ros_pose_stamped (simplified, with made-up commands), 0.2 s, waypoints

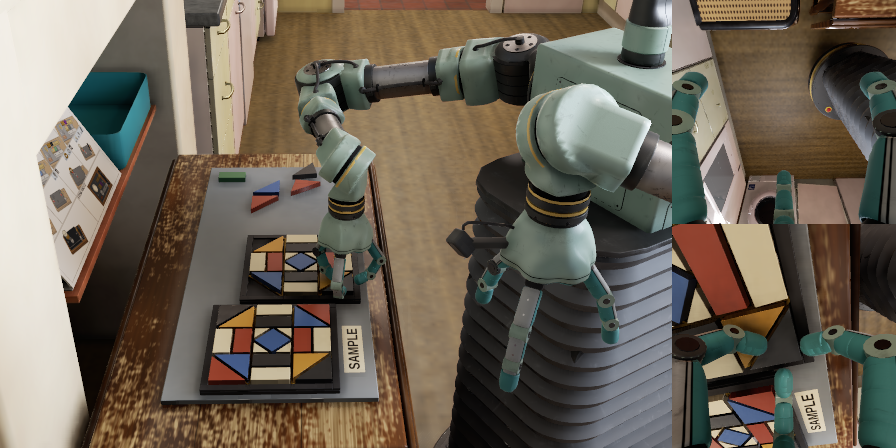R 394 -221 779, 0 0 -100, -28 96 0, 34, tips 0 -25 133, 22 12 132, -22 12 132. L 466 276 1052, 0 0 -100, 0 -100 0, 142, tips 0 82 147, 71 -41 147, -71 -41 147. Base. Camera 1002 745 1600, -44 -73 -52, -86 51 1
right_pose: {position: {x: 0.3944, y: -0.2209, z: 0.7793}, orientation: {x: 0.139, y: -0.990, z: 0.000, w: 0.000}}
right_gripper: {position: 0.0342}
right_thumb: {thumb_x: 0.0000, thumb_y: -0.0254, thumb_z: 0.1326}
right_index: {index_x: 0.0217, index_y: 0.0121, index_z: 0.1321}
right_middle: {middle_x: -0.0219, middle_y: 0.0123, middle_z: 0.1324}
left_pose: {position: {x: 0.4658, y: 0.2755, z: 1.0522}, orientation: {x: 1.000, y: 0.000, z: -0.001, w: 0.000}}
left_gripper: {position: 0.1421}
left_thumb: {thumb_x: 0.0000, thumb_y: 0.0820, thumb_z: 0.1466}
left_index: {index_x: 0.0711, index_y: -0.0410, index_z: 0.1465}
left_middle: {middle_x: -0.0711, middle_y: -0.0410, middle_z: 0.1465}
base: {forward: 0.0000, left: 0.0000, turn_left: 0.000}

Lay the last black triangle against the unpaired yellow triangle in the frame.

right_pose: {position: {x: 0.3876, y: -0.2518, z: 0.7993}, orientation: {x: 0.135, y: -0.991, z: 0.000, w: 0.000}}
right_gripper: {position: 0.0329}
right_index: {index_x: 0.0211, index_y: 0.0126, index_z: 0.1320}
right_middle: {middle_x: -0.0220, middle_y: 0.0122, middle_z: 0.1323}
left_pose: {position: {x: 0.4658, y: 0.2755, z: 1.0522}, orientation: {x: 1.000, y: 0.000, z: 0.000, w: 0.000}}
base: {forward: 0.0002, left: 0.0001, turn_left: 0.001}
